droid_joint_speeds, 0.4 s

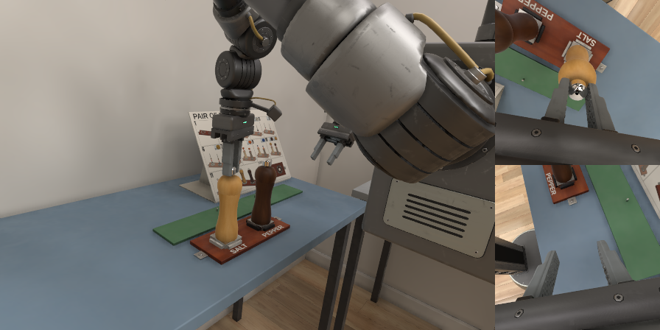R joints 113 64 -118 124 -41 21 -109, 440 -243 163, 5 64 -76, 100 -8 0, 52. L joints 130 19 -124 121 -55 22 -153, 443 154 192, 0 0 -100, -32 95 0, 23. Torso joints 729. Camera -19 605 392, 65 -71 -28, -72 -69 9

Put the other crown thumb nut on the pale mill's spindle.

[0.00, 0.00, 0.00, 0.00, 0.00, 0.00, 0.00, 0.53, -0.01, 0.00, 0.01, 0.00, -0.01, 0.00, 0.17, 0.69, 0.000]
